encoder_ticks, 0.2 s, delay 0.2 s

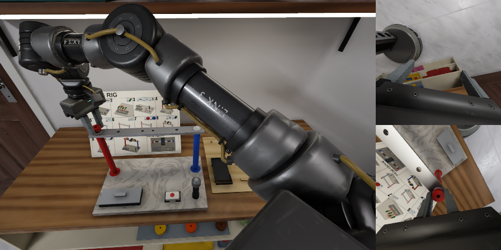R joints 116 -8 -133 47 -73 50 113, 652 -85 263, 0 0 -100, -50 87 0, 27. L joints 144 64 -131 136 -82 22 92, 354 411 235, 0 0 -100, 89 46 0, 110. Torso joints 671. Base. Head -38 38. Camera 118 -53 619, 61 -49 -62, -62 -78 0
3370,1957,538,2588,1220,2613,3338,27,3687,2778,562,3596,1118,2295,3100,110,671,0,0,2048,1611,2484

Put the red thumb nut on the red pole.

3380,1956,512,2608,1259,2632,3463,42,3688,2777,562,3595,1118,2296,3099,110,671,0,0,2048,1611,2484
